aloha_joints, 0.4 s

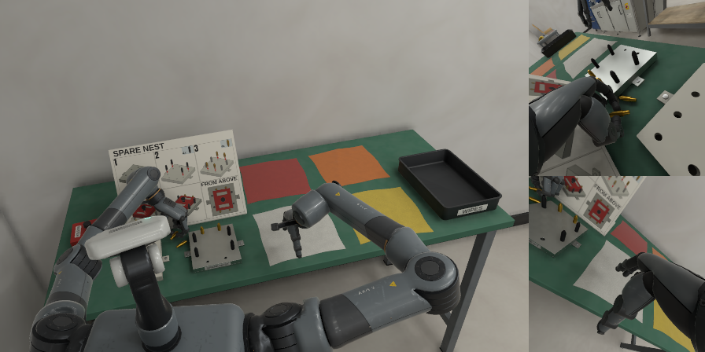R joints 60 106 -56 119 -90 51 -153, 501 -265 922, 0 0 -100, 99 17 0, 96, tips 17 -13 122, 29 106 123, 6 107 125, -18 107 121. L joints 67 32 -39 56 96 -95 -60, 641 118 832, -17 6 -98, 11 99 4, 0, tips 17 -33 107, 25 -55 109, 6 -44 66, -13 -41 58. Torso joints 519. Base. Camera -386 -205 1778, 82 1 -58, -2 -100 -6
[1.169, 0.552, -0.679, 0.974, 1.670, -1.666, -1.047, 0.00, 0.017, -0.033, 0.107, 0.025, -0.055, 0.109, 0.006, -0.044, 0.066, -0.013, -0.041, 0.058, 1.044, 1.844, -0.977, 2.081, -1.571, 0.891, -2.671, 1.00, 0.017, -0.013, 0.122, 0.029, 0.106, 0.123, 0.006, 0.107, 0.125, -0.018, 0.107, 0.121, 0.519, 0.000, 0.000, 0.000]

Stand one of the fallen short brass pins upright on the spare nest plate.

[1.176, 0.554, -0.675, 0.975, 1.673, -1.674, -1.040, 0.00, 0.019, -0.037, 0.106, 0.025, -0.051, 0.107, 0.006, -0.044, 0.066, -0.013, -0.041, 0.059, 1.043, 1.843, -0.977, 2.080, -1.572, 0.890, -2.670, 1.00, 0.017, -0.013, 0.122, 0.029, 0.106, 0.124, 0.006, 0.107, 0.125, -0.018, 0.107, 0.121, 0.519, 0.000, 0.000, 0.000]
